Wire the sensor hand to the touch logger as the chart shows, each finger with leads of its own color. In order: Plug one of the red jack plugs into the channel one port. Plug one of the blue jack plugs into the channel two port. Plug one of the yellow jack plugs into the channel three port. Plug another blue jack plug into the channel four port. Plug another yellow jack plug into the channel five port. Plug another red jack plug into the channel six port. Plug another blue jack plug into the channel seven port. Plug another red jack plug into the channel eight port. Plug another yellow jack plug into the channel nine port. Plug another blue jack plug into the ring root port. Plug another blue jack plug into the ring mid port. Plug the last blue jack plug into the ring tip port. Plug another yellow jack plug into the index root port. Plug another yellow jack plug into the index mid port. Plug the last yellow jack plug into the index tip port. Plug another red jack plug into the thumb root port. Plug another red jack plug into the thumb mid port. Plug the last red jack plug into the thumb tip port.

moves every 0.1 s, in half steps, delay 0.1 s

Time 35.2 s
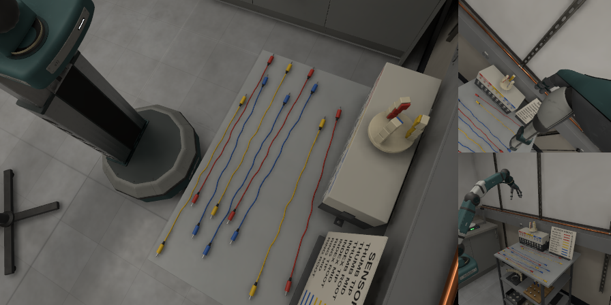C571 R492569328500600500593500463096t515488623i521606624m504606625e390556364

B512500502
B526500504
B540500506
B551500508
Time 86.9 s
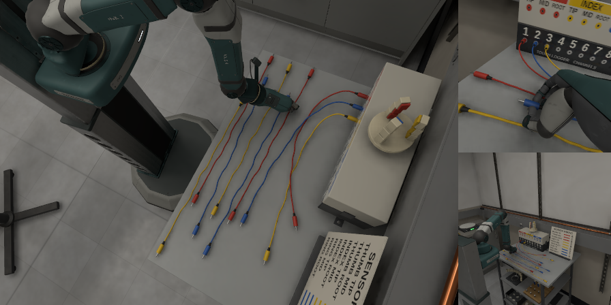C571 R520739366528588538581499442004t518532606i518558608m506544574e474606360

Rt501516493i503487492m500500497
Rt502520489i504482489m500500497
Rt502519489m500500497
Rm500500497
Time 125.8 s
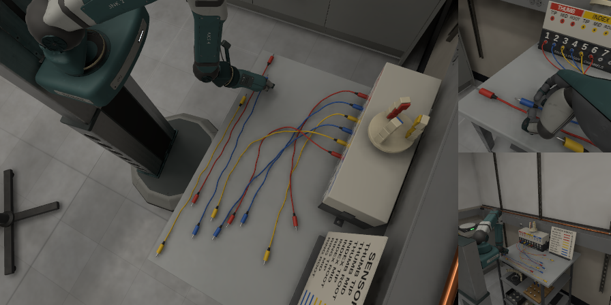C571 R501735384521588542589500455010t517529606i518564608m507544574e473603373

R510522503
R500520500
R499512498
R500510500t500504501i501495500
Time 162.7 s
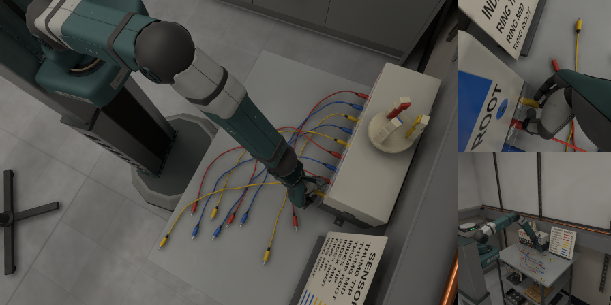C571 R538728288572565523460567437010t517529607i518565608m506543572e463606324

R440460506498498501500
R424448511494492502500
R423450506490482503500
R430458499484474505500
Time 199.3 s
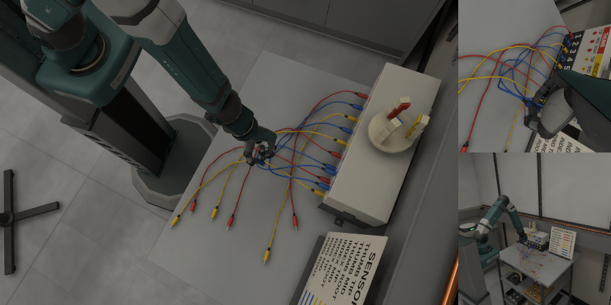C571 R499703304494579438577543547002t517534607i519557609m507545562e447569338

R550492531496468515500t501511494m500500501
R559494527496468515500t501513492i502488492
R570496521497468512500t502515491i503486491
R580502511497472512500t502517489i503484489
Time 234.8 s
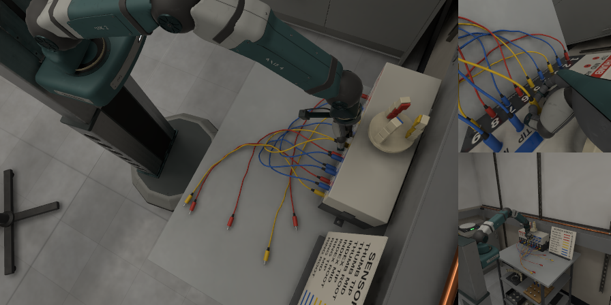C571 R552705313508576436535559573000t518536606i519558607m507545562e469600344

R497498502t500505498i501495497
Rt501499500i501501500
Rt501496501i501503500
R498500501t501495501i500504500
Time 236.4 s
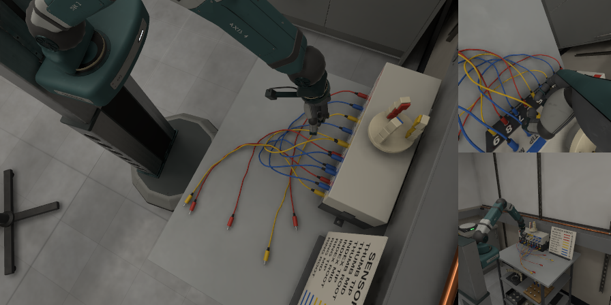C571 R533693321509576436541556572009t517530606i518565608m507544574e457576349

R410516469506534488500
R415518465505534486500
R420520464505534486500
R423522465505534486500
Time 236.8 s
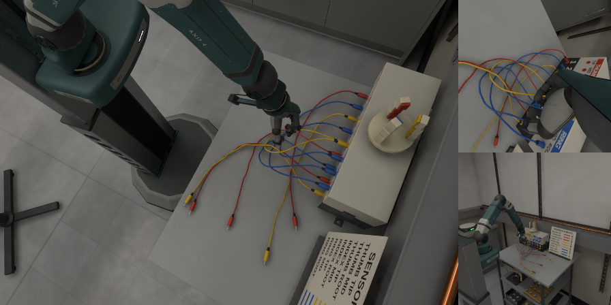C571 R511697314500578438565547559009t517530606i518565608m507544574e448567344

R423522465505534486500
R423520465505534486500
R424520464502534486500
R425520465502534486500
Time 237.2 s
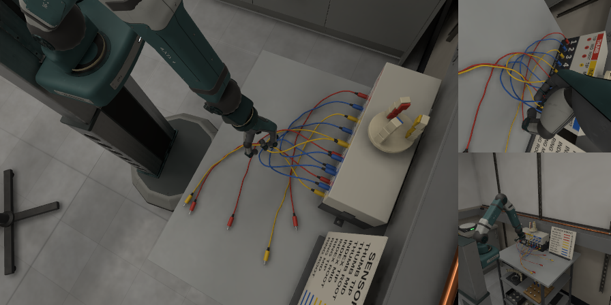C571 R494701307492581442583537541009t517530606i518565608m507544574e444566338

R428520466502534486500
R428520466502534486500
R429520467502534486500
R429520467502534486500
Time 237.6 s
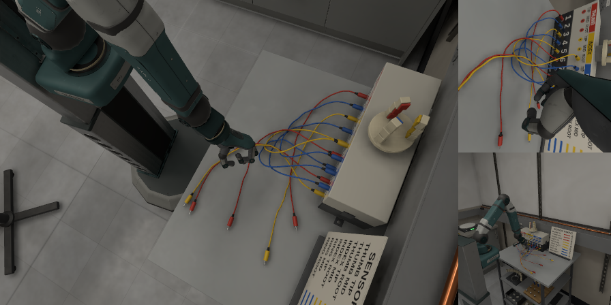C571 R479706300487583446594527519009t517530606i518565608m507544574e441567331

R429520467502534486500
R430518469501532487500
R430520469501532487500
R432524468501534487500
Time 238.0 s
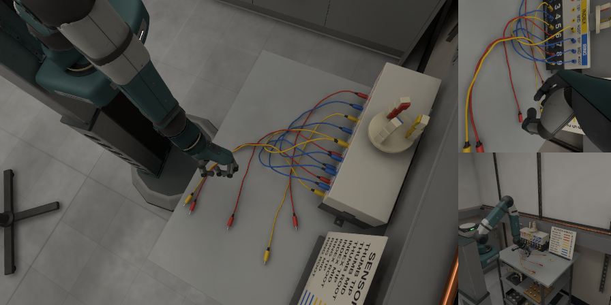C571 R464710294484586452599516495009t517530606i518565608m507544574e438571322

R433530469501534484500
R433534469499534486500
R436548470499532486500
R441562473499530488500
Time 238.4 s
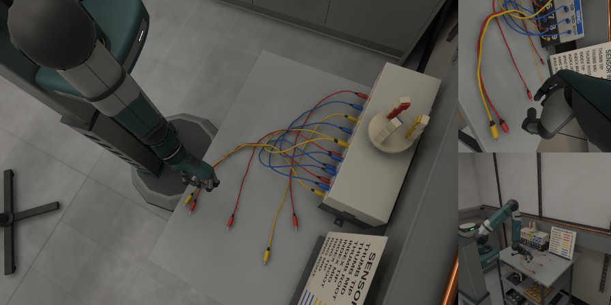C571 R450717288482588457595505470009t517530606i518565608m507544574e436581309

R459564481499520491500
R479552491499510496500
R490530497
hold
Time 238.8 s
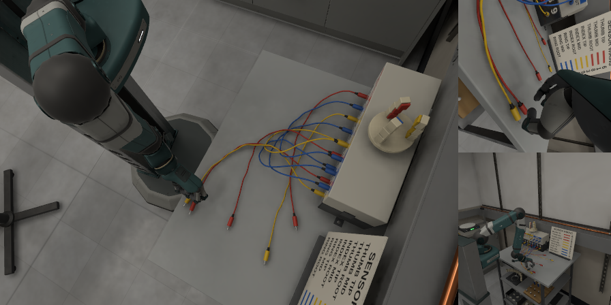C571 R443729285481589460591500458009t517530606i518565608m507544574e436594300

hold
hold
R500500500500500500500
R498502501
R491508501500502500500
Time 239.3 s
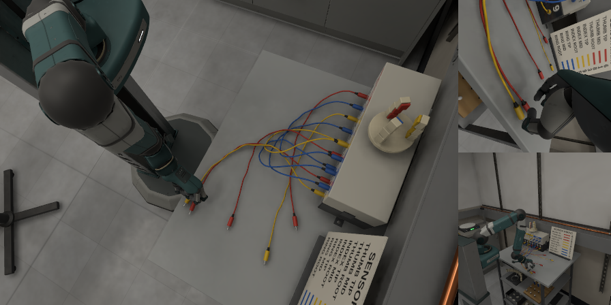C571 R443730285481589459591500458009t517530606i518565608m507544574e436595300

R484516505497502500500
R485522503497502500500
R490528503
R494528502
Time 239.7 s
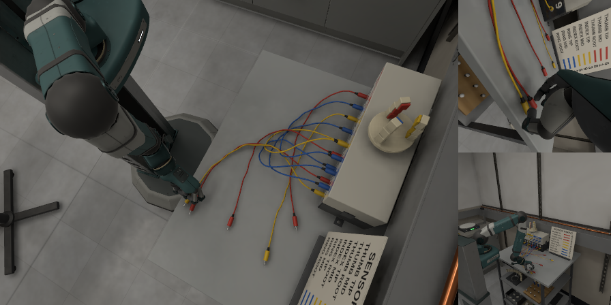C571 R440734285480589459590500457009t517530606i518565608m507544574e435599298

R498526501
R500518500
R500514500
R499512498t500504501i500497502
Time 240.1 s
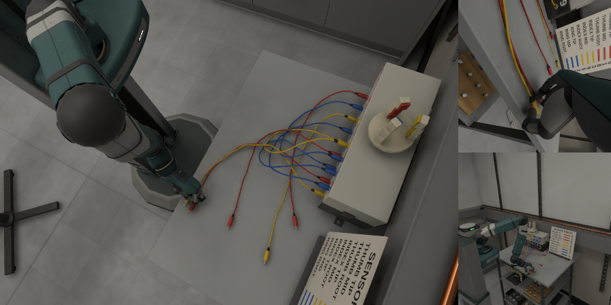C571 R440738286481589458590499457009t517530606i518563606m507544574e436605296

hold
Rt500504500i500498502
Rt500503500i500498502
Rt500499500i499502502
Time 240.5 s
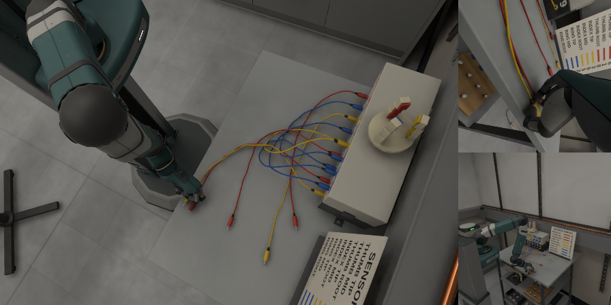C571 R440738286481589458590499457003t517534607i518559606m507544574e437605296

Rt501505497i501495499m500500499
Rt502513492i502489494m500500497
Rt502518489i503484491
Rt502518489i503485492m500500497
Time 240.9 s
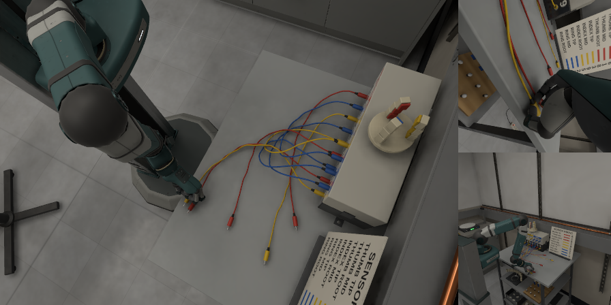C571 R440738286481589458590499457002t518534606i519558605m507544572e436605296

Rt502520488i503483492m500500497
Rm500500497
Ri503483491m500500497
Rt502521487i503483490m500500497
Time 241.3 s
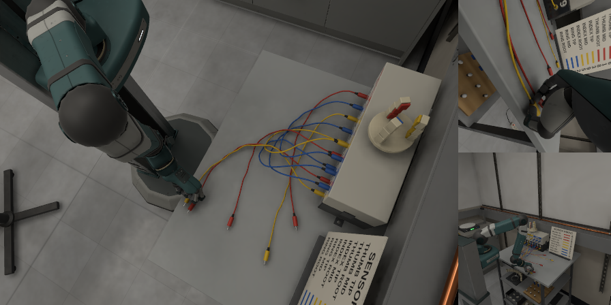C571 R440738286481589458590499457002t518534607i519558606m507544568e436605296

hold
R499504496m500500497
R505496494
R528490484501494502500
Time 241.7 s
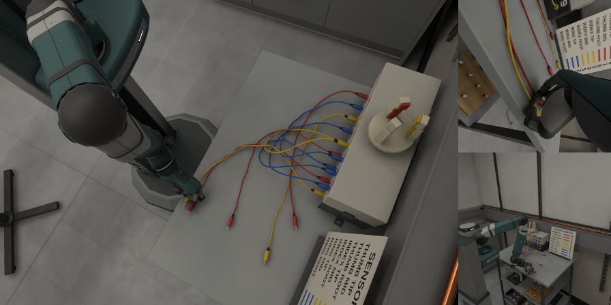C571 R440738286481589458590499457002t518534607i519558606m507544565e436605296

R554486476501490502500t503522485i504482489m500501498
R564492473501490502500
R560502477503490500500
R544510483
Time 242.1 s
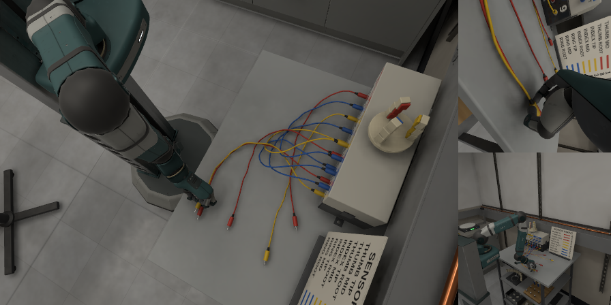C571 R453736280483589458593501463002t518534607i519557607m507545562e440600301

R527514490500496500500
R515514497t502520487i503484490m500500502
Rt500510494i501494497m500499505
Rt500499498i499504501m499500508
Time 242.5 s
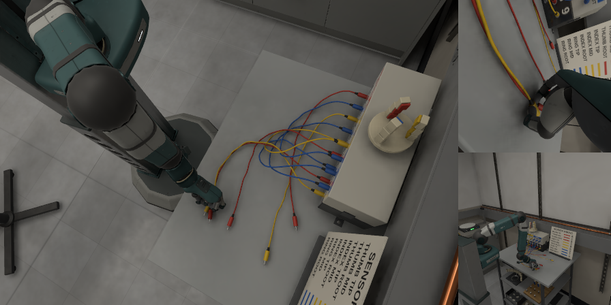C571 R456738279484589458594501465002t518534607i519557606m507545564e442601302

Rt500496499i499508501m500498508
Rt500495500i499509502m500498505
Ri498509503m500499504
Rt500497501i498507503m500501503
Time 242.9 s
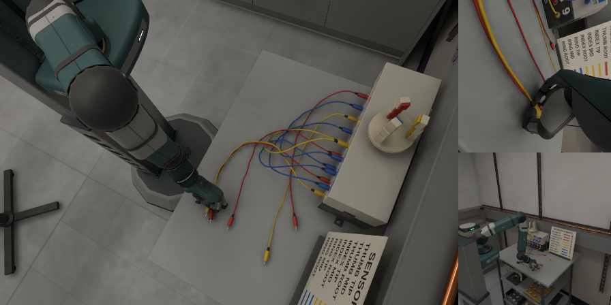C571 R457738279484589458594501465008t517530606i518564606m507543572e442602302

hold
R496506498
R496510495t501501500i500500501
R495512494t501504499i501496500m500500497
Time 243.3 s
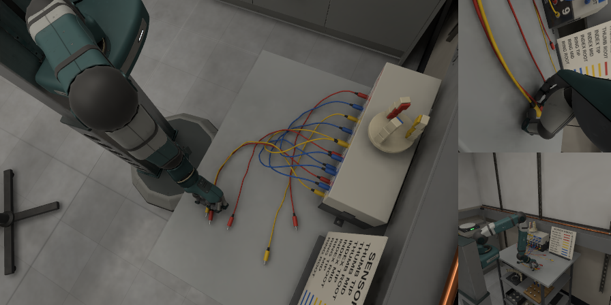C571 R457738279484589458594501465011t517529606i518566607m507544574e442602302

R496514495t501508498i501493499
R496514498t502512495i502489496m500500497
Rt502517492i503485493m500500497
Rt502516493i503485493m500500497
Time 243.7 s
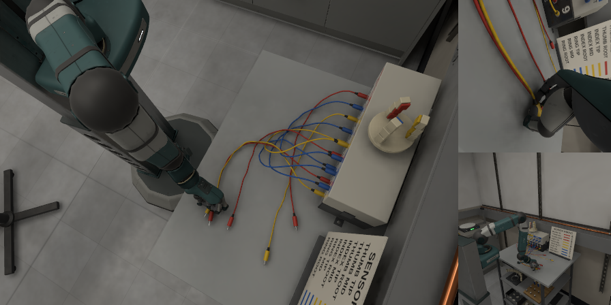C571 R457739278484589458594500465000t518539602i520557602m507544570e442602301

Rt502512495i502488496m500500497
R494512502501500502500t501512495m500500497
Rt501512494i502488496m500500497
Rt501513493i502487495m500500497
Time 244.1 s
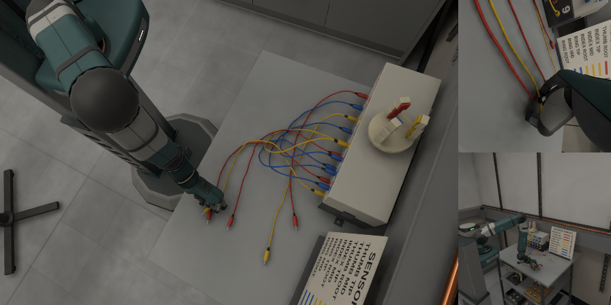C571 R457739278484589458594500465000t519542603i519556603m507544566e442602301

Rt502514492i503486494m500500497
Ri503486493
Rt502515491i503485493
hold
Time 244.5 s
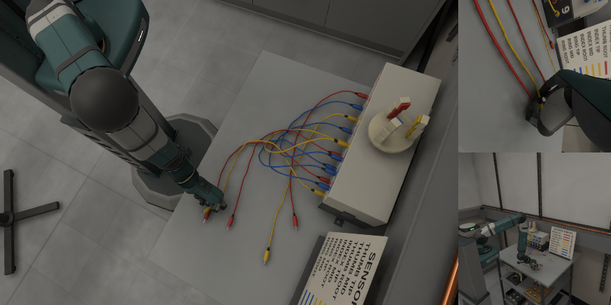C571 R457739278484589458594500465000t519542603i519555604m507545563e442602302

hold
hold
R492514499t502516490m500501500
hold
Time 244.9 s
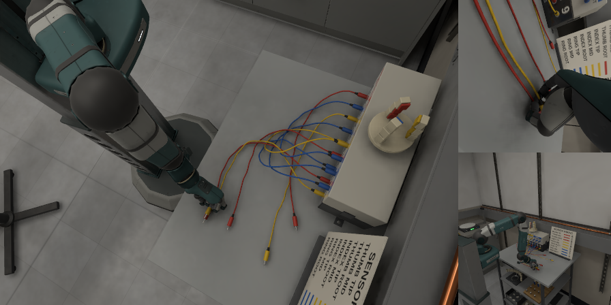C571 R457739278484589458594500465000t519542604i519555604m507545562e442602302

Ri503485492
hold
hold
hold
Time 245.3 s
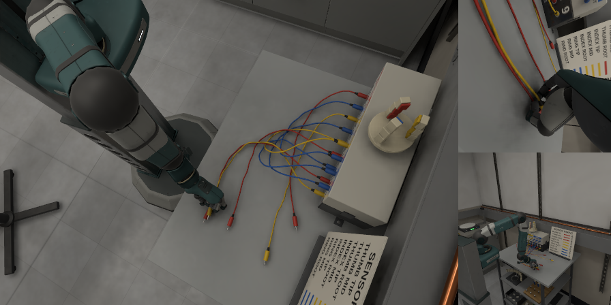C571 R457739278484589458594500465000t518542604i519555604m507545562e442602302

hold
hold
hold
hold
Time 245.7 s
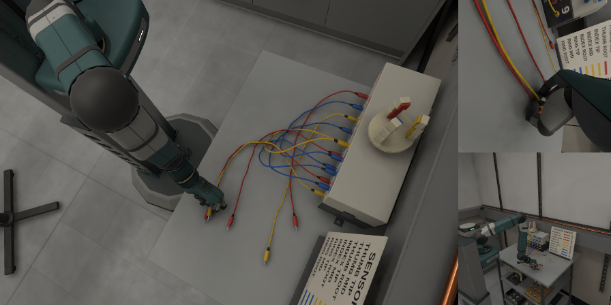C571 R457739278484589458594500465000t519542604i519555604m507545562e442602302

hold
hold
hold
hold
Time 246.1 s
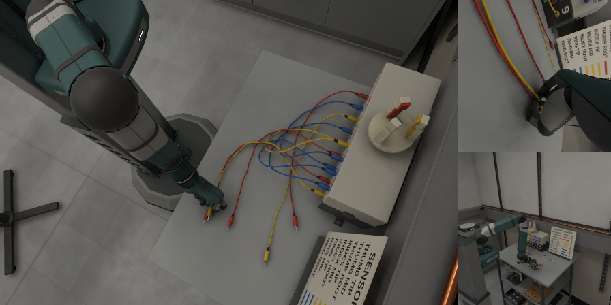C571 R457739278484589458594500465000t518542604i519555604m507545562e442602302

hold
hold
hold
hold
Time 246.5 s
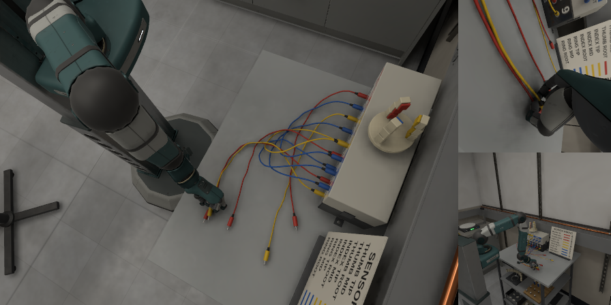C571 R457739278484589458594500465000t518542604i519555604m507545562e442602302

R492506499
R492496499
R493484497i503484491
R496470498i503485491
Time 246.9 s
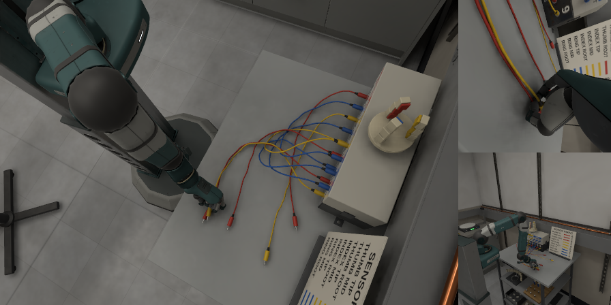C571 R457738278484589458594501465000t518542605i519554606m507545562e442601302

R497462500t501513492i502488493m500500499
R498464501t501509495i502491496
R500478500t500508496i501493497
Ri500492496
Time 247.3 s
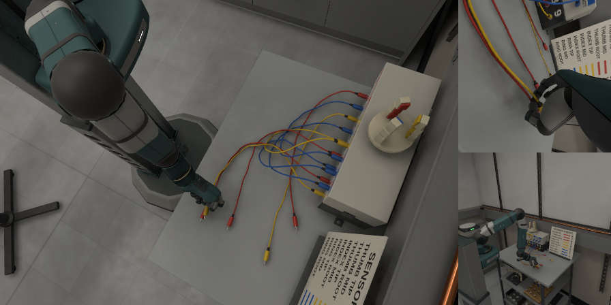C571 R456730278483589458594501465000t520541606i522553607m507545562e440593304

Rt499509495m500500501
hold
Rt499510494
hold
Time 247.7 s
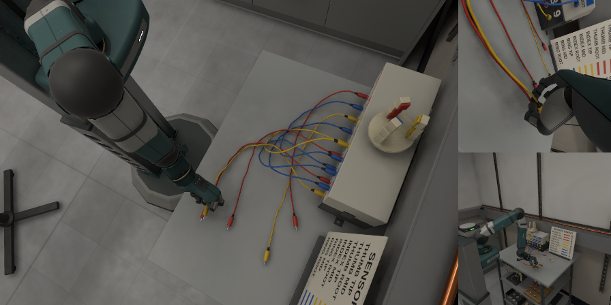C571 R456730278483589458594501465000t520541607i522554607m507545562e440593304

hold
R492502503
R486506508500502500500
R478512514
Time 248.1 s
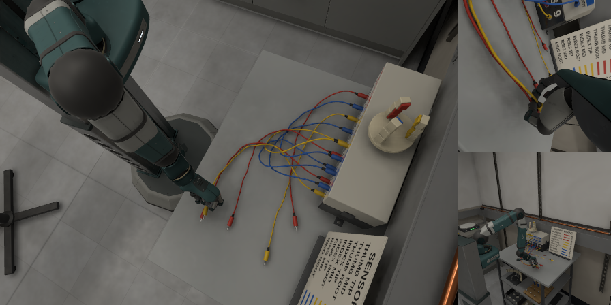C571 R455731279483589458593501465000t520541607i522554607m507545563e439593304

R475518516500504500500
R479524515
R485526511
R495522504
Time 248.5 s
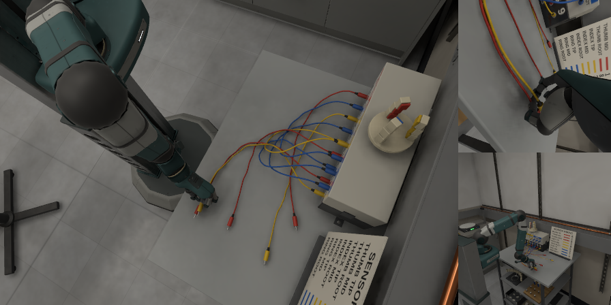C571 R451735282482589458593501463000t520541607i522554607m507545563e440599301

R502516499t499509494
R506508495t498504497i498496497m500499503
R509502496t498494500i496506499m500498507
R509500499500498500500t498488500i496511500m499500508
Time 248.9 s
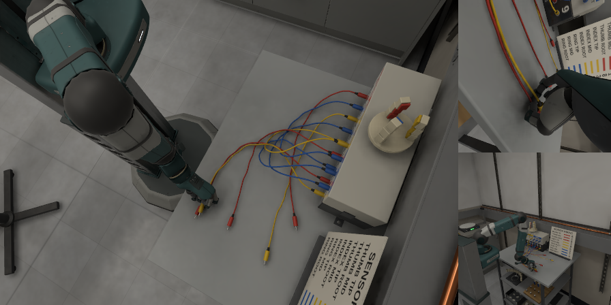C571 R451738281483589458593501463000t519541606i521554607m507545564e440601300

R509500499t498487501i497512501m500500506
Rm500500502
R503500498t500497500i500502500m500500502
R503500500m500499503
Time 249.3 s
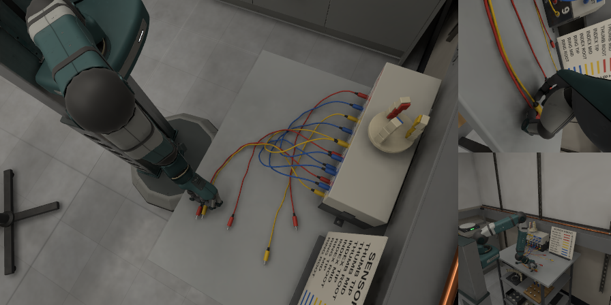C571 R453738281483589458593501464012t517528607i517566608m506544571e441601301

hold
R501494502
R500488500
R499476498
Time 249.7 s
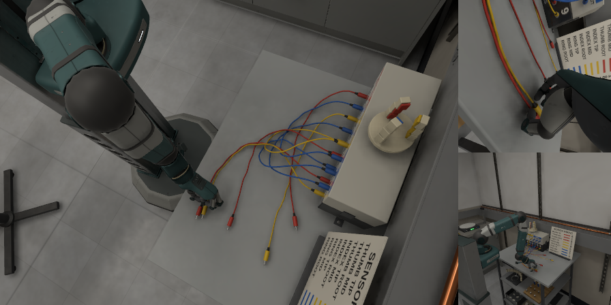C571 R453736281483589458593501464011t518528606i518565607m506543574e441600301

R498468494
R497472492499502498500
R497480492
R499490496500502500500
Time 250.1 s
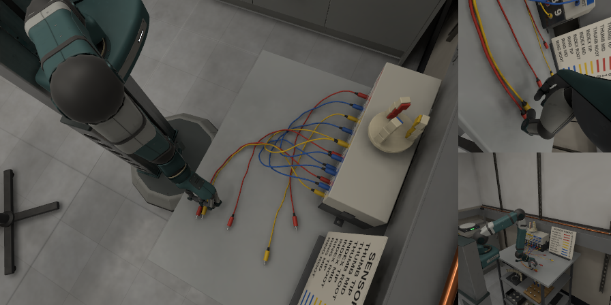C571 R453731280483589458593500463011t518528606i518565607m506543574e439595303

hold
hold
R501508492t500505500i500496500
R501516484500502500500
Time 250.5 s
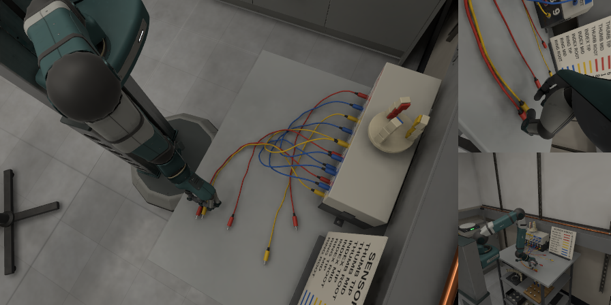C571 R453731279483589458593500462010t518529606i518565607m506543574e438594302

R501520484i500496501
R502522489t500502500i501495501
R499522496i501495500
R500518497t500502500
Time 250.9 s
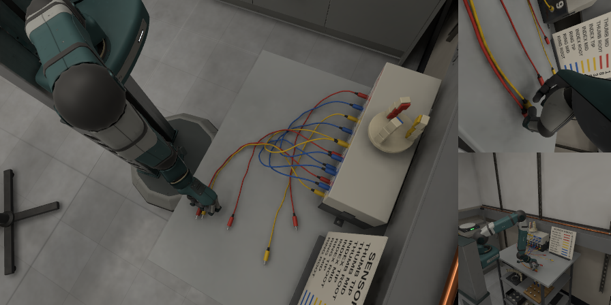C571 R453735277482589458592500461002t517534606i519559608m507543574e439599300

R500512500500500500500t500502500
Rt501501502
R506506498t501498501i500497498
R514506495500498500500t501498501i500495498m500500498
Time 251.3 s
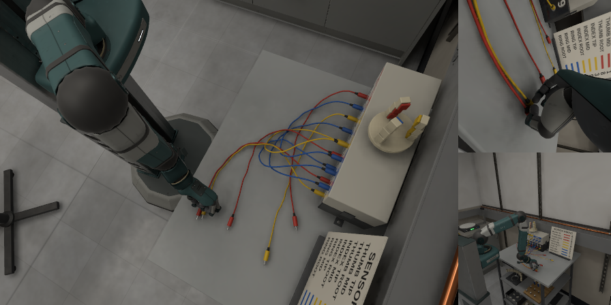C571 R453736277482589458592500461000t516537604i519557608m507543574e439599300

R521506492500496500500t502500501
R529506492500496500500m500500497
R530506490499496498500
R530506490500496500500
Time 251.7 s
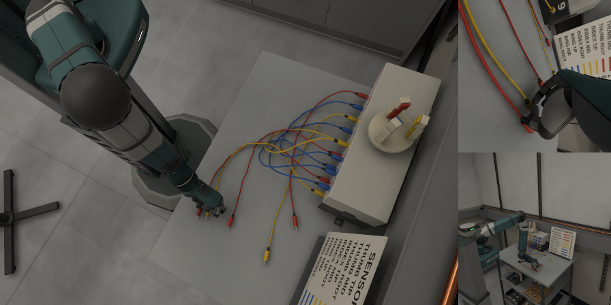C571 R459736275484589458593500464000t516536604i519556607m507543571e441599302

R524506492500496500500m500501499
R518506494m500501498
R508506497500498500500t502501501i501497498
Rt502502501m500500498
